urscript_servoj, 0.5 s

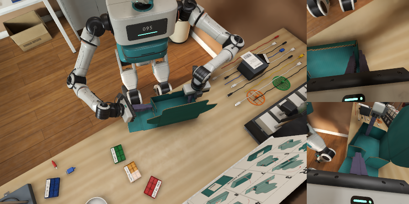R joints 36 38 -31 96 -77 82 -70, 443 -76 52, -10 85 -52, 97 19 13, 0. L joints 73 39 -72 103 -101 100 -120, 454 167 16, 1 0 -100, 2 100 0, 9. Torso joints 228. Base. Camera 840 -159 929, -43 12 -90, 27 96 0
servoj([0.6335, 0.6612, -0.5336, 1.6803, -1.3404, 1.4280, -1.2247]) # right
rq_move(255) # right
servoj([1.2762, 0.6741, -1.2525, 1.8040, -1.7697, 1.7412, -2.0876]) # left
rq_move(237) # left
set_torso([0.228])
set_base([0.000, 0.000, 0.0000])

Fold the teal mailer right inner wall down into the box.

servoj([0.7229, 0.7527, -0.4673, 1.6645, -1.3796, 1.6756, -1.9878]) # right
servoj([1.2371, 0.7181, -1.2311, 1.8081, -1.7474, 1.6820, -2.1178]) # left
rq_move(246) # left
